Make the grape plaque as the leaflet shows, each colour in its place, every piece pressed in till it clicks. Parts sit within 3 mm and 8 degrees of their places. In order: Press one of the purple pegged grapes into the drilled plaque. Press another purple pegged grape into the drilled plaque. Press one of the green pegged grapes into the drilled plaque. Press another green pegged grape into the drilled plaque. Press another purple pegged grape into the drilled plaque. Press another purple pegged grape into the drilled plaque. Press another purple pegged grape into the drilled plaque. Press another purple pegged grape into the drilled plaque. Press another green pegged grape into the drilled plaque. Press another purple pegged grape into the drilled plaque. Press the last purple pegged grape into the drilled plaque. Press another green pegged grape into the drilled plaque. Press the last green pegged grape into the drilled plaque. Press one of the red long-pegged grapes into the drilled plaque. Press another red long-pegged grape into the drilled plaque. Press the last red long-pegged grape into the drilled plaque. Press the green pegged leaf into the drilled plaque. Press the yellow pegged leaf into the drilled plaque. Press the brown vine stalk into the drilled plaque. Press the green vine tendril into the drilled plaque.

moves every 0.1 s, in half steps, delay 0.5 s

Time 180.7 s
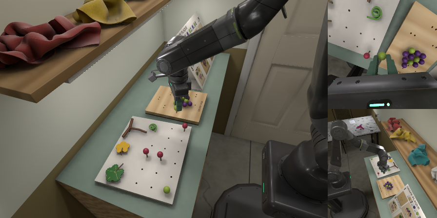C544 R507622377500600499481501598020e561503333

R521528532
R510526512
R503514500
hold
hold
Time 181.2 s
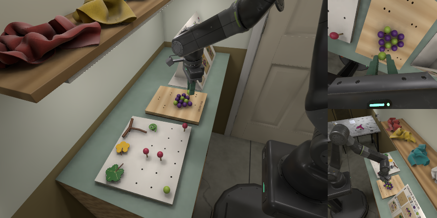C544 R522624402500600499483501599020e565506347

hold
hold
hold
R502498496
hold
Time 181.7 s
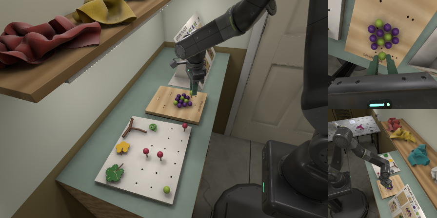C544 R524628405500600500483500599020e563507349

R500498497
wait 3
R500506497
R500516497
R503524497
R503526497
R502522499
R502518499
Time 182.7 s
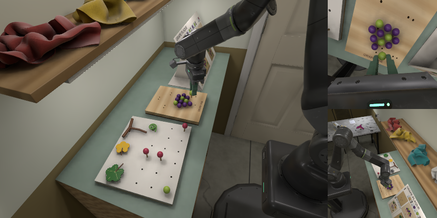C544 R524628405500600500483500599020e563507349

R502514499
R502510499
hold
hold
hold
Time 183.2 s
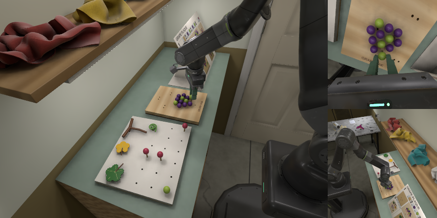C544 R524635405500600500483500599020e560510352

R500498497500500500510
R500500497500500500505
hold
hold
hold
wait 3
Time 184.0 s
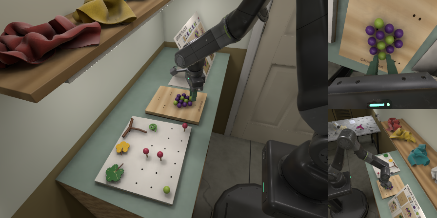C544 R524637405500600500483500599020e559510352

R502494499
R502486499
R499484498
R492488496
R491492495
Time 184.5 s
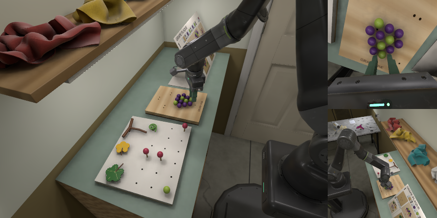C544 R524637405500600500483500599025e559510352

hold
hold
R502498499500500500476
hold
hold
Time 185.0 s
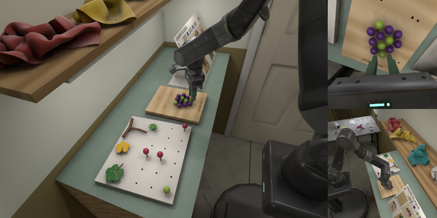C544 R523635404500600500483500599025e560510351

hold
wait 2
R502500499
R502504499
R502510499
R502516499
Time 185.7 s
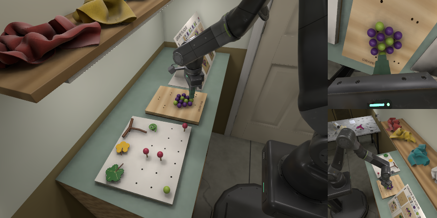C544 R522634404500600500483500599000e559510351

R500518497
R500520497
R500524497
hold
hold
R500512497
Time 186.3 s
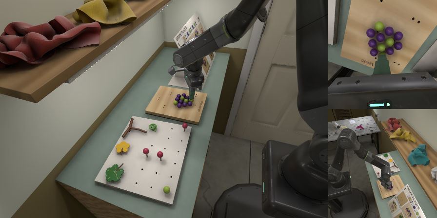C544 R522636404500600500483500599000e558510352

R501498494500500500536
R496472483500502500500
R492448465500504500500
R483456434500508500500
R476482406500512500500
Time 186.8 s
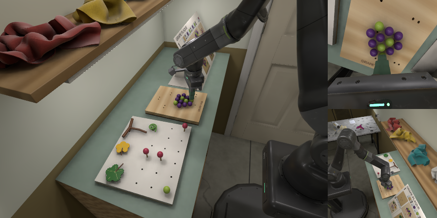C544 R522636404500600500483500599000e558510352

R472496394500514500500
R472498394498514501500
R472498394498514501500
R472500394500514500500
R472500394500514500500
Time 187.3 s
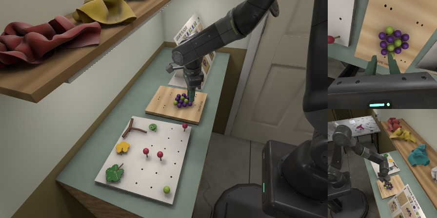C544 R520629394500600500488500599036e562506345

R472498394498514501500
R472498394498514501500
R470498396498512501500
R470500396498512501500
R470500396498514501500
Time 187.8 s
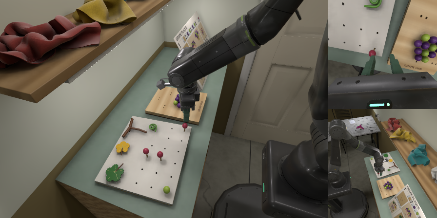C544 R512629366500600501501499600036e562502330

R472500394498514501500
R472498394497514500500
R470498396499514498500
R470500399500514500500
R473508409498512501500
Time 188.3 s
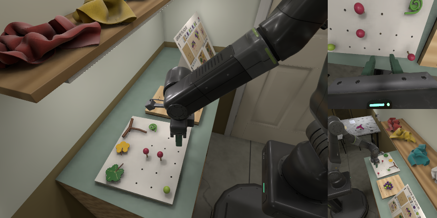C544 R503629336500600501515499599036e561501315

R481516425498510501500
R487522454
R495524481
R500514497
R503504500
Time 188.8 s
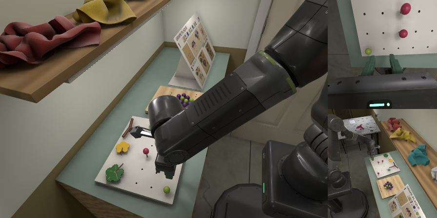C544 R496629311500600501526499597036e559502306

hold
hold
hold
hold
R501498504
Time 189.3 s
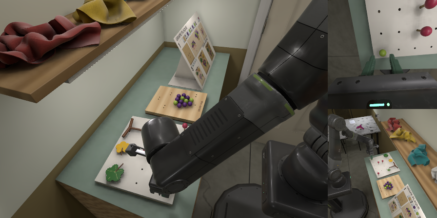C544 R493634302500600501529500596036e554505300

hold
R503500503
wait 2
R503504500
R503512500
R503520500
R503524500
R501522502
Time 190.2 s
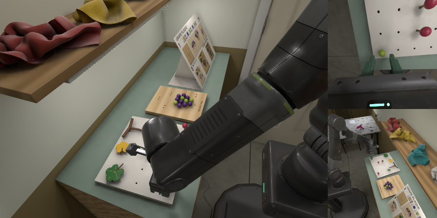C544 R493634303500600500529500596036e554505301

R501516502
R501508502
hold
hold
R503498500500500500464
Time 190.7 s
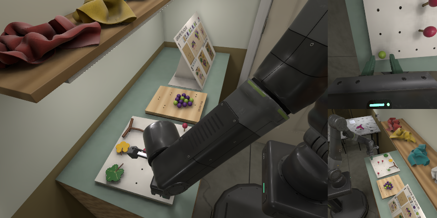C544 R494638303500600500529500596036e551507300

hold
hold
hold
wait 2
R501496502
R501486502
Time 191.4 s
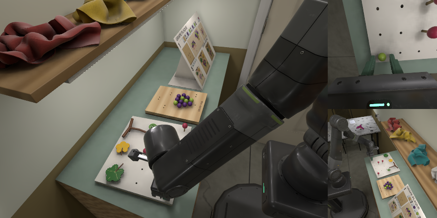C544 R494640303500600500529500596036e549508299

R503470500
R503442500
R505422509
R516428539500502500500
R528450573
R535474595
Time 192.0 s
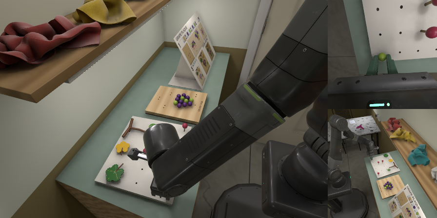C544 R493639303500600500529500596020e550507300

R539490602500502500500
R538498605
R540502607
R539500607502502499500
R539500607
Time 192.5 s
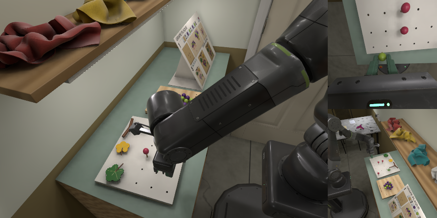C544 R497623313500600500530500595020e563501306

R539500607502502499500
R539502607
R538500608503502500500
R538500608
R538500605500502500500
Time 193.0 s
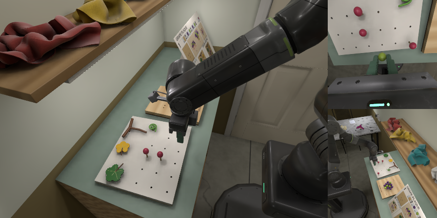C544 R507622341500600499532501595020e568498316

R538500605
R539500607502502499500
R537502604
R533512589502502499500
R526524571
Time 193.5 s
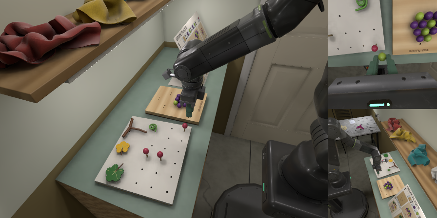C544 R518623372499600499533501594020e569499330

R517530543
R507528518
R501516502
hold
hold
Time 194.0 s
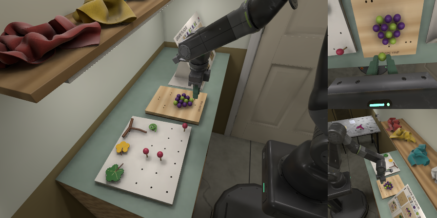C544 R526624395500600499535501594020e568502341

hold
hold
R500498497
R501498494
hold
hold
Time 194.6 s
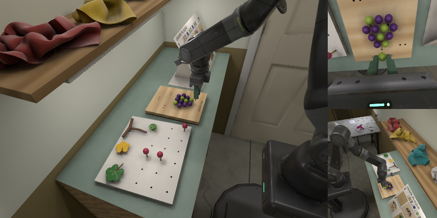C544 R527629399500600500535500594020e565505346

hold
R502510499
R502522499
R502528499
R502528499
R503526497
R503522497
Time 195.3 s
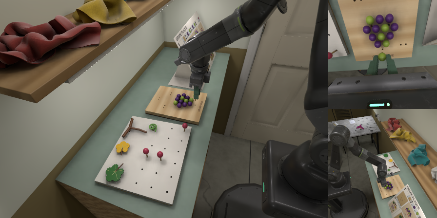C544 R527629399500600500535500594020e565505346

R500522497
R500526497
R500526497
R500520497
R500520497500500500500
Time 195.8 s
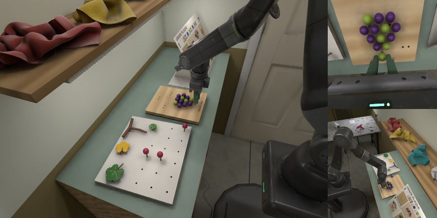C544 R528636399500600499535500594020e562508349

hold
hold
hold
R500506497
R500496497
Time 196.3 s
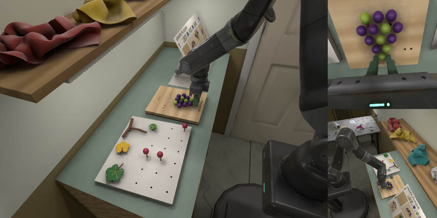C544 R528640399500600500535500594020e559509351

R500494497
hold
hold
R502494499500500500510
R502494499500500500509
hold
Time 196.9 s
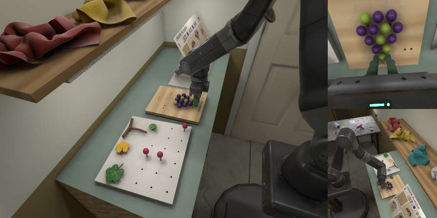C544 R528640399500600500535500594020e560509350

hold
R500492497
R500482497
R498464491500500500507
R492444478
R481446451500498500500
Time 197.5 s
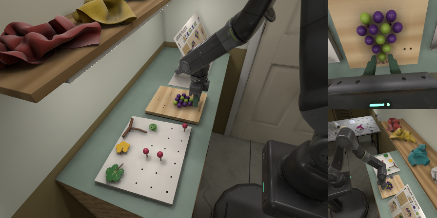C544 R528640399500600500535500594030e560509350

R467472421500496500500
R458494403500496500500
R457500399500496500500
R461498403498496501500
R464498411498496501500
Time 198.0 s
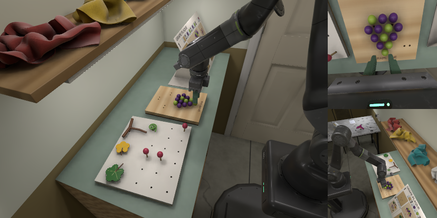C544 R526631396500600500535500594036e563506346

R471500429
R480500452500498500500
R489500473
hold
hold
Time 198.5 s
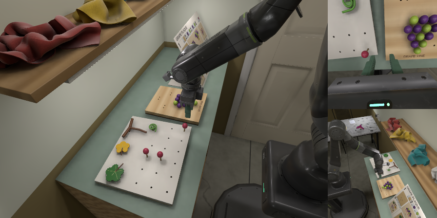C544 R514629369500600500531500595036e563502330

hold
hold
hold
hold
R501500502
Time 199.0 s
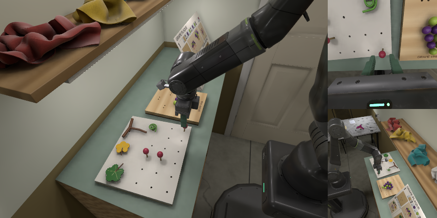C544 R511629362500600500530499595036e562502327

hold
R503498500
hold
R502500499
R502504499503500503500
R500508497507500505500
R503514497513500507500
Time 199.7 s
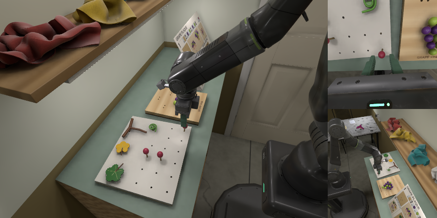C544 R511629362500600500530500595036e562502327

R502520496516500507500
R500522497
R500522500
R501514502
hold
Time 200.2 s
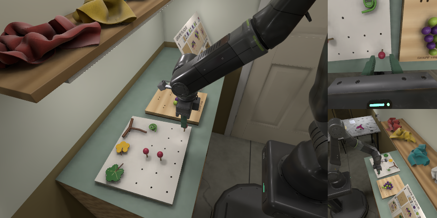C544 R511631362497600505530496595036e562501326

hold
R502500499500500500464
R502500499
hold
hold
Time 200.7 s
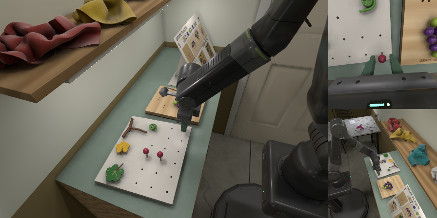C544 R511635362495599509530492595036e560503326

hold
hold
R502496499
R502486499
R503474497
R503468497
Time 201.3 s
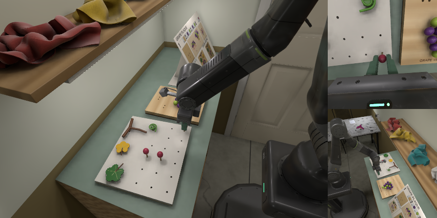C544 R511635362495599509530492595020e559503326

R502466499
R501450502
R502434509
R504442540497500500500
R502464576496502498500
R501484597495504497500
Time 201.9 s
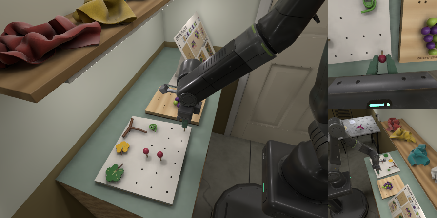C544 R512630362495599509530492595020e565500324

R502494601495504497500
R503500603496504498500
R503500603496502498500
R502500601495502497500
R502502598495504497500
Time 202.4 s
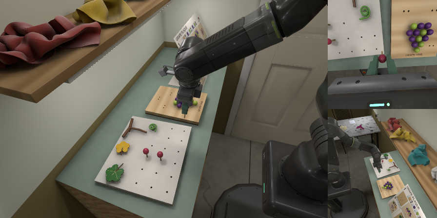C544 R512618373496600507531495595020e569499329

R503512580
R502522560499502498500
R502526532
R502526512
R502514499
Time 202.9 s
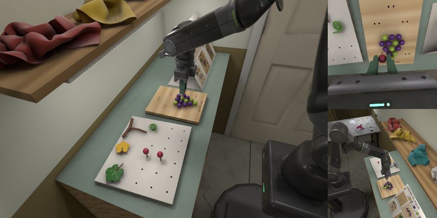C544 R512618400499600501533499594020e562506345

hold
hold
hold
hold
hold
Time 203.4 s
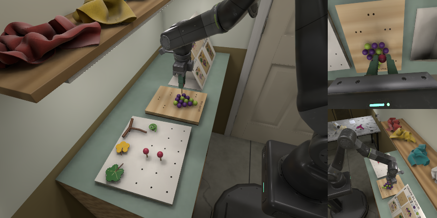C544 R512623412500600500535500594020e558511352

R500498497
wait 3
R500506497
R500516497
R500524497
R500526500
R500522500
R502518499
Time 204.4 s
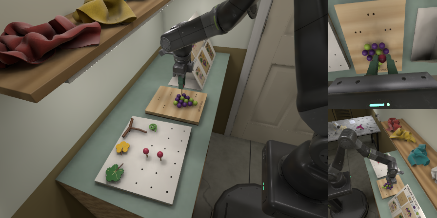C544 R512624411500600500535500594020e558511352

R502512499
R502510499
R502506496
hold
hold
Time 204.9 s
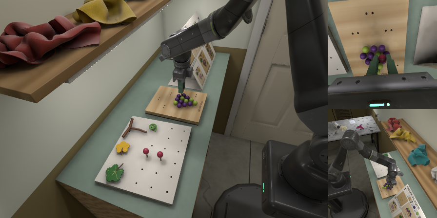C544 R512630411500600500535500594020e555513354

R500504497
R500512497
R500518497
R502518496
R502516496
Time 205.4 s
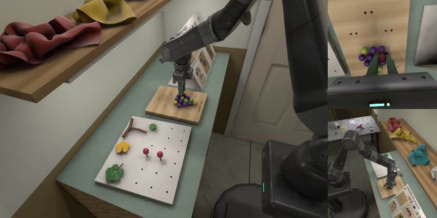C544 R512632412500600501535500594020e554514354

R500518497
R500520497
hold
hold
R500508497
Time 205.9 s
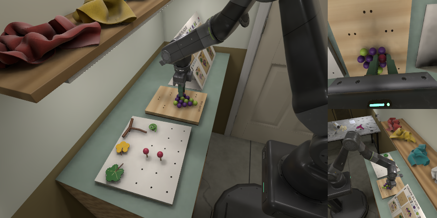C544 R512635411500600501535499594020e553515355

R500496497
R500494497
hold
hold
R500494497498500501510
R500494497498500501509
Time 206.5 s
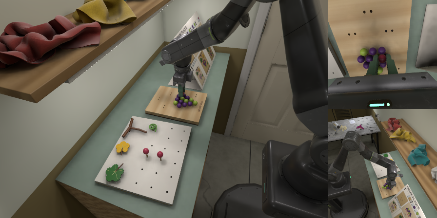C544 R512635411500600500535500594020e553515355

hold
hold
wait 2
R502494499
R502482499
R497474484500500500507
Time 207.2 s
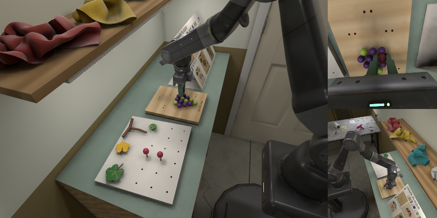C544 R512635411500600500535500594026e553515355

R492474461
R481480435
R475488415502498499500
R472496402
R473498399500498500500
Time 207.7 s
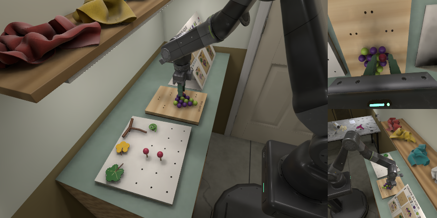C544 R511632411500600500535501594029e555513354

R471498400
R471500400498498501500
R471500400
R471498400498498501500
R471498400
